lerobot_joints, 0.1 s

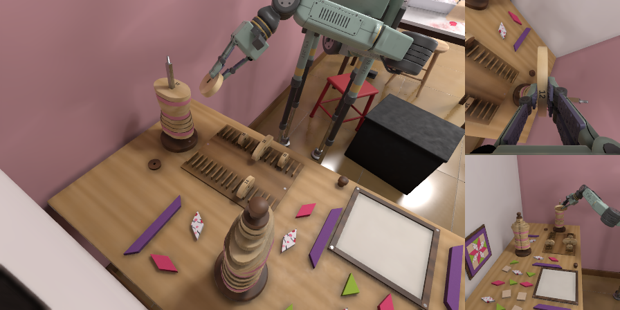R joints -38 108 70 113 -79 -66 67, 753 -267 306, 62 -44 -65, 22 -70 68, 15. Torso joints 593. Base. Camera 1310 16 695, -61 -24 -76, -43 90 6
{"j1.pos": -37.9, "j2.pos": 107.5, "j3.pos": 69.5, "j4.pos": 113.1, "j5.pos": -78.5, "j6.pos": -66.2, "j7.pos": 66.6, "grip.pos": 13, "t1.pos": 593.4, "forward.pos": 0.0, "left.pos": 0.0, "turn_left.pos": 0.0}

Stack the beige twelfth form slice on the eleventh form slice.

{"j1.pos": -34.1, "j2.pos": 108.3, "j3.pos": 68.5, "j4.pos": 120.1, "j5.pos": -61.5, "j6.pos": -69.9, "j7.pos": 41.9, "grip.pos": 6, "t1.pos": 594.4, "forward.pos": 0.2, "left.pos": 0.0, "turn_left.pos": 0.0}
